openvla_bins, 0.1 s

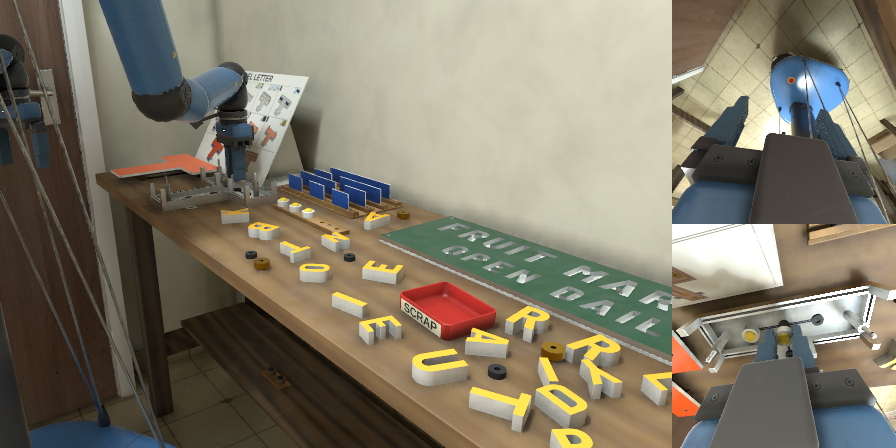R -240 -121 1370, 1 95 31, 58 25 -77, 24. L -678 -138 1236, 1 95 31, 95 10 -31, 94. Base. Camera 360, -1 -95 -32

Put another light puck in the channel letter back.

128 129 129 128 128 128 0 128 128 128 128 128 128 255 128 128 128
